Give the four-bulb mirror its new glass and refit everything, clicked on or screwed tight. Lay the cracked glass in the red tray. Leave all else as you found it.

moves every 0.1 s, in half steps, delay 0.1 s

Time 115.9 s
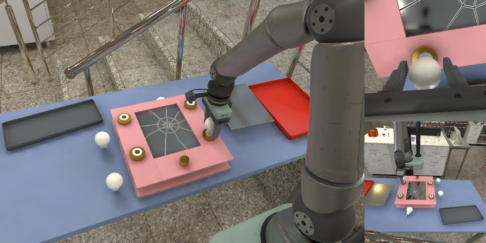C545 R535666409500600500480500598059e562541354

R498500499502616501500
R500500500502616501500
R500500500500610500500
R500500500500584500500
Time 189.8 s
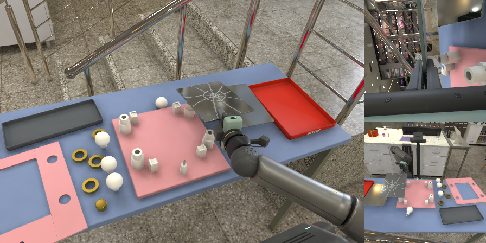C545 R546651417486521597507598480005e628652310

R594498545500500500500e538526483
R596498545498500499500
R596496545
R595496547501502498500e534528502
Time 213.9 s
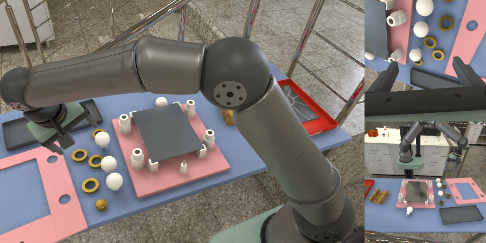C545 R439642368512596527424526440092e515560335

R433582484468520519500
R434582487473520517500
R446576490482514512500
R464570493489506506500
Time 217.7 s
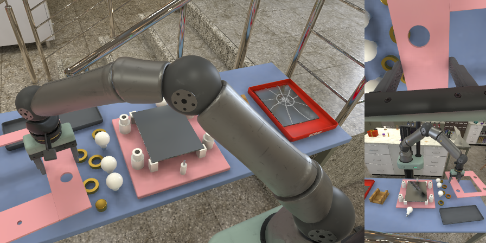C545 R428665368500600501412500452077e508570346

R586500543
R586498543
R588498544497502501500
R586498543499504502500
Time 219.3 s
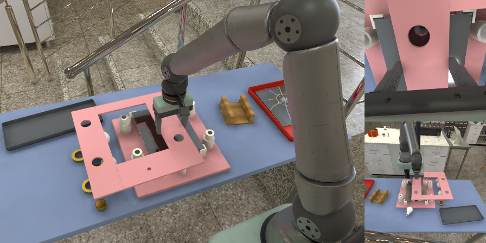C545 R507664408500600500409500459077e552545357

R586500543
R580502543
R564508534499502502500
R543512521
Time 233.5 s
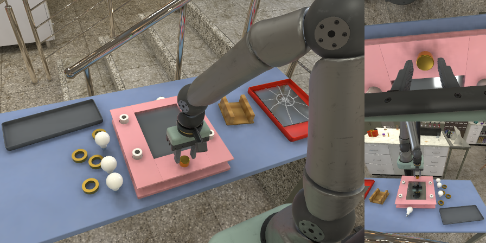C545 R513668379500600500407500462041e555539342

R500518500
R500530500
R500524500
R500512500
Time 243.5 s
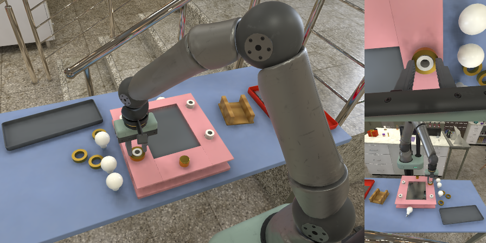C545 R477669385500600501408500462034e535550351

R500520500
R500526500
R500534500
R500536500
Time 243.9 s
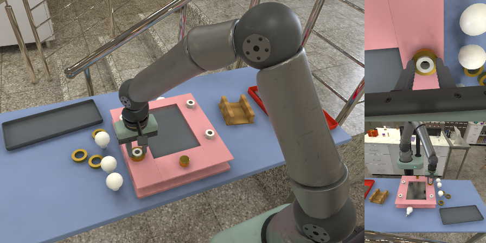C545 R477671385500600501408500462034e534551351

R500534500
R500520500
R500506500
R500498500
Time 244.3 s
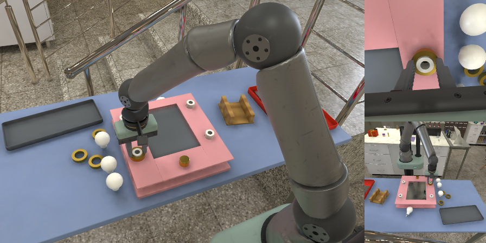C545 R477671385500600500408500462034e534551351

R500494500500500500524
hold
hold
hold
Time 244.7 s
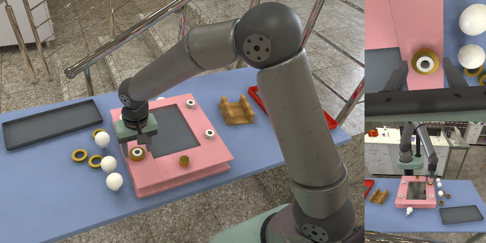C545 R477670385500600500408500462058e534550351

hold
R500510500
R500520500
R500518500
R500508500
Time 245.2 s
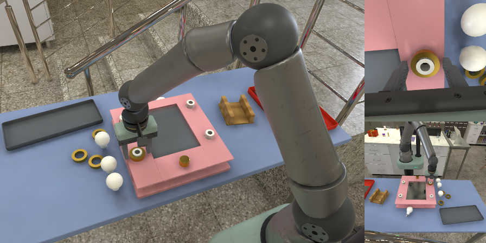C545 R477673385500600500408500462058e533551352

hold
hold
R499502502500500500460
R500502500500500500460
R500500500500500500460
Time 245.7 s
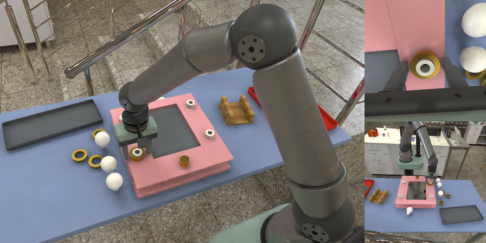C545 R477673385500600500408500462048e533552352

R500500500500500500490
R500500500500500500490
R500500500500500500490
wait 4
R500498500
hold
hold
R500498500500500500513
hold
hold
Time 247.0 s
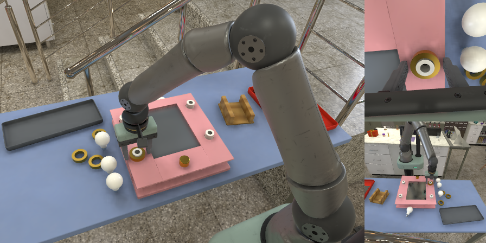C545 R477673385500600500408500462060e533551352

hold
R498486499
R497464501
R474456504
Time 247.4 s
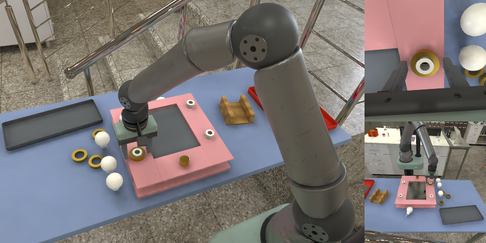C545 R477671385500600500408500462060e533551351

R437470510
R409488514
R400498516
R397500517
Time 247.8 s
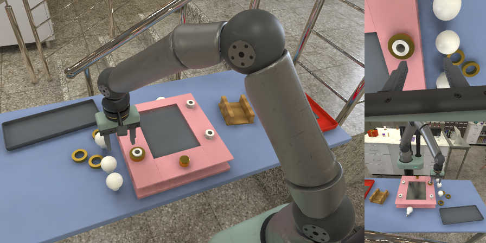C545 R462665388500600500408500462060e529554352

R394502518
R395504516
R397504517
R413522515
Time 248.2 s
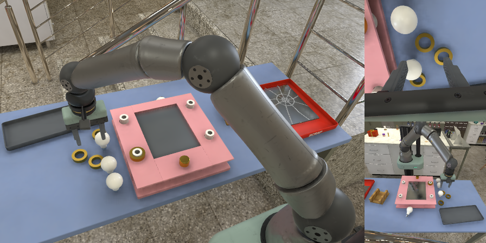C545 R436666392501600500408501462060e512572356

R446550510
R474564504
R492558503
R499540502
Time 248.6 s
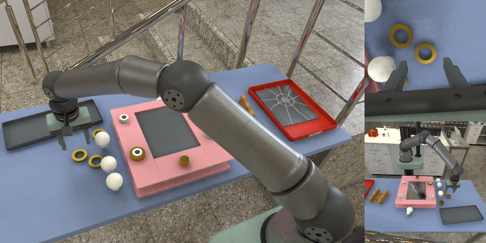C545 R429676393501600500408500462060e505583358

R500518500
hold
hold
R502498501500502500500
hold
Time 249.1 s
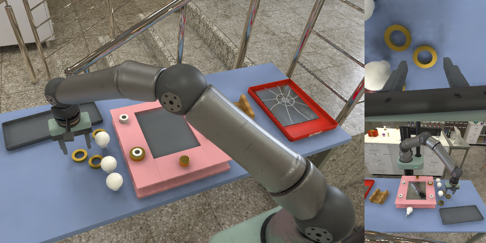C545 R429680393500600500407500462060e504585358

R500500500
R499512502
R499532502
R499544502
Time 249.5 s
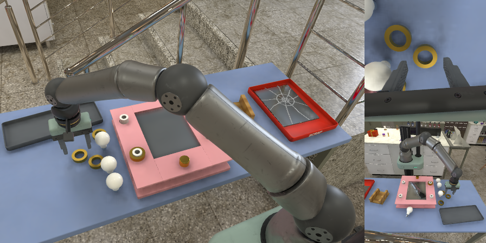C545 R429681393500600500407500463060e503586359

R499546502
R500532500
R500516500
hold
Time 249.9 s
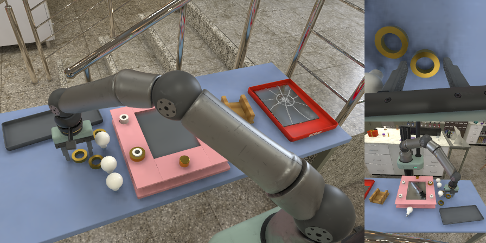C545 R429690394500600500407500463060e502590359

hold
R500498500500500500460
R500498500500500500460
R500500500500500500460
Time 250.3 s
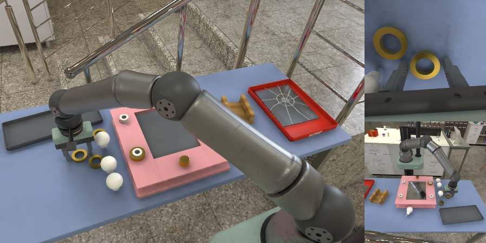C545 R429690394500600500407500463048e502590359

R500500500500500500490
R500500500500500500490
R500500500500500500490
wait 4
R500472500
R502444501
R502426501
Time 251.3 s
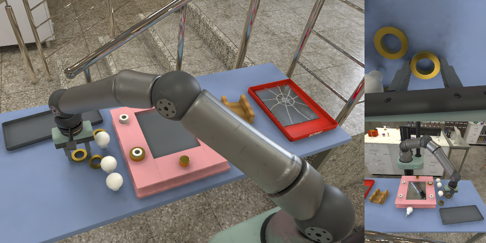C545 R429686394500600500407500463047e503587359

R503422503
R519422517
R540430534
R559458551
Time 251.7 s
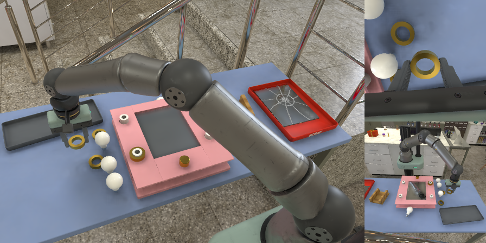C545 R432669396500600500407500463047e509577359

R570484560
R575496564
R577498565
R573500564
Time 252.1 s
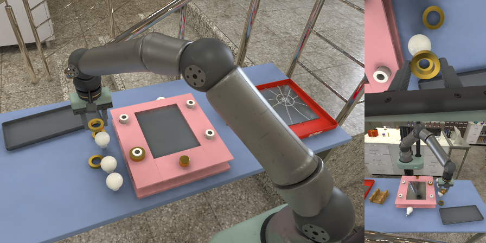C545 R445665408500600500407500463047e516572363

R570500560
R554500547
R537500531
R518502514
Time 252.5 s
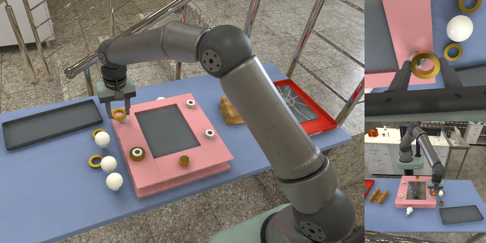C545 R460665421500600500407500463047e524568369

R507500505
hold
hold
R498512499
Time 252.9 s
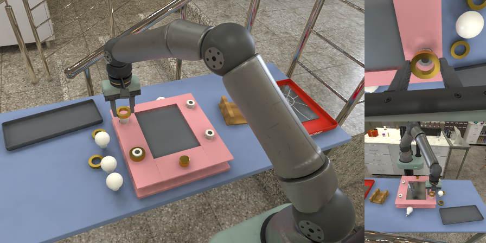C545 R462665422500600500407500463047e525568369

R497524501
R499528502
R500524500
R501522498
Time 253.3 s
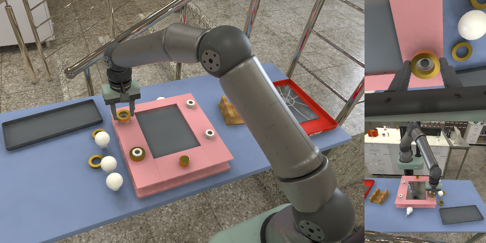C545 R462670422500600500407500463047e524570370

R500520500
R500512500
hold
hold
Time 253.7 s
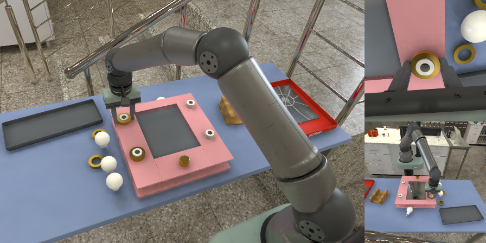C545 R462673422500600500407500463047e523571371

R500502500500498500511
hold
hold
hold
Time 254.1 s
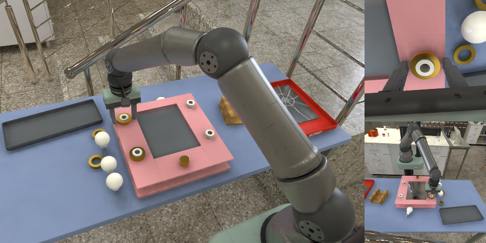C545 R462673422500600500408500462058e523572371

R500498500
R500486500
R500476500
R500480500
R500492500
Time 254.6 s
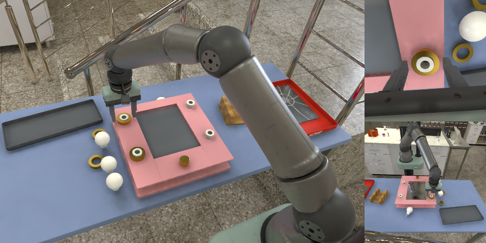C545 R462670422500600500408500462058e524570370

hold
R500498500500500500476
hold
hold
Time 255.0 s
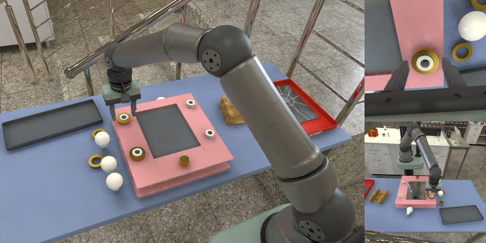C545 R462669422500600500408500462040e524570370

hold
R501502498
R501510498
R500520500
R499528502
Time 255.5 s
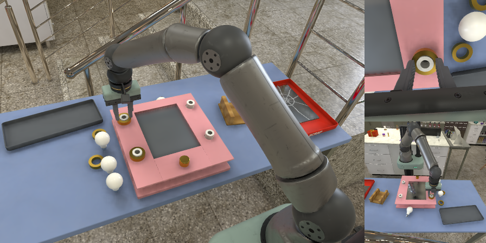C545 R462670422500600500408500462034e524570370

R499536502
R499538502
R499534502
R499522502
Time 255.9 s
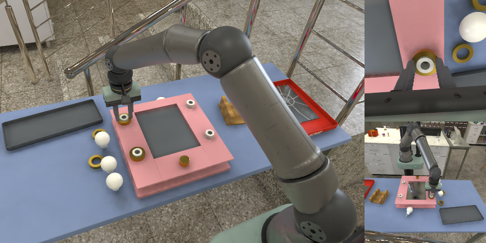C545 R462671422500600500408500462034e523571371

R499506502
R499500502
R499496502500500500524
R499494502
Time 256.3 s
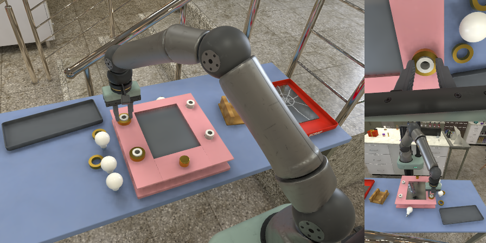C545 R462671422500600500408500462034e524570370

hold
hold
R500502500
R500512500
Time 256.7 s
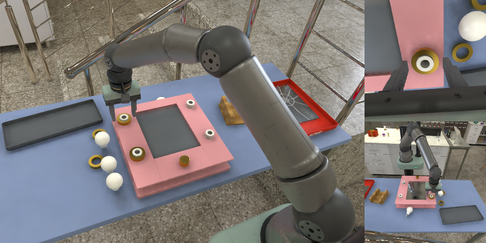C545 R462670422500600500408500462058e524570370

R501522498
R500518500
R500508500
R500502500
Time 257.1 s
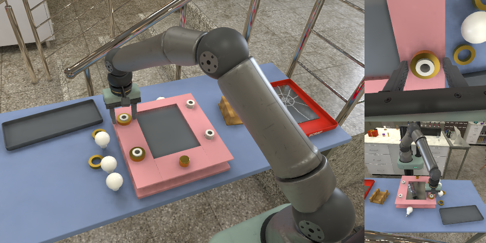C545 R462673422500600500408500462058e523572371

hold
R500500500500500500460
R500500500500500500460
R498500499500500500460
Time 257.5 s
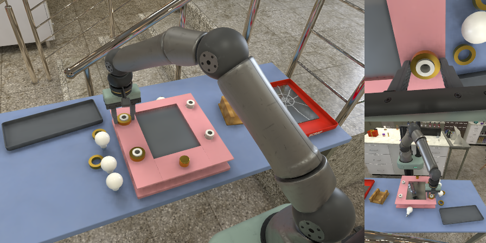C545 R462673422500600500408500462047e523572371

R500500500500500500490
R500500500500500500490
R500500500500500500490
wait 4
R500498500
hold
hold
R500496500500500500513
hold
R500498500
hold
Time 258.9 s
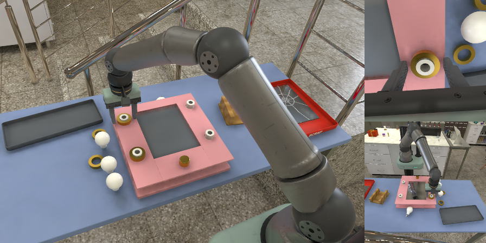C545 R462673422500600500408500462060e523571371

R498490499
R498466499
R480458496
R446470488
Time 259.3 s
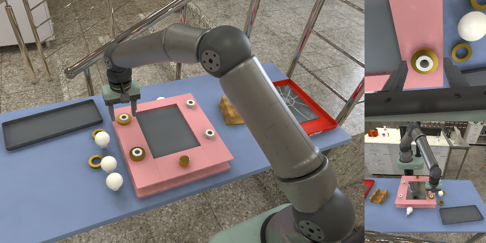C545 R460667422500600500408500462060e523570370

R416488482
R406502480
R424524485
R456554492
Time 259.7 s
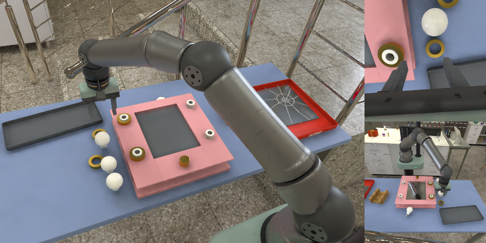C545 R444666418500600500408500462060e515578369

R484566497
R496556500
R498536499
R500516500
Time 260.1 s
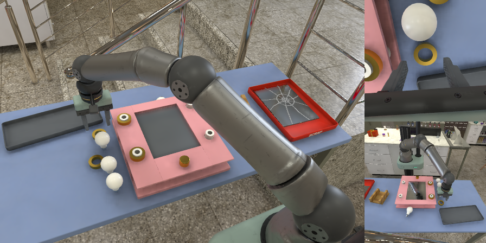C545 R440679417501600500408500462060e510588370

hold
hold
hold
R501522498500502500500
R501542498
